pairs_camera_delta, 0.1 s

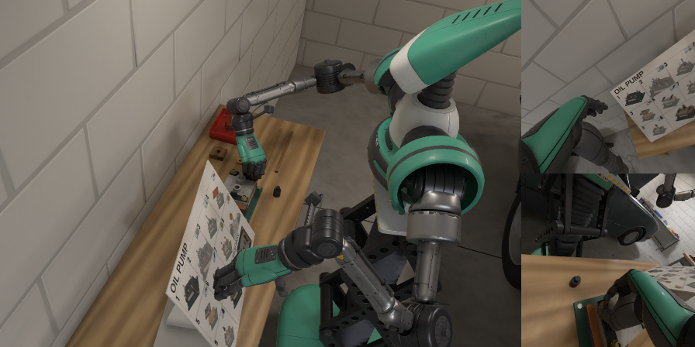R -21 3 1561, -11 74 66, 51 61 -60, 1, tips 20 36 123, 17 61 124, 7 44 65, -10 40 58, -22 41 53. L -16 215 943, -11 74 67, 99 14 0, 96, tips 15 12 123, 21 -106 124, 4 -106 125, -13 -107 122, -28 -104 102. Base. Camera 1132, 11 -74 -67

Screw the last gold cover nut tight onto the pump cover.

R: position x=-1 y=+0 z=+1 rotation rx=+2.6 ry=-14.9 rz=-13.9 grip=-1 thumb thumb_x=-7 thumb_y=+0 thumb_z=+0 index index_x=-1 index_y=+1 index_z=+0 middle middle_x=+0 middle_y=+0 middle_z=+9 ring ring_x=+0 ring_y=+0 ring_z=+8 little little_x=+1 little_y=-2 little_z=+6 | L: position x=-1 y=+1 z=+0 | base forward=+0 left=+0 turn_left=+0.0
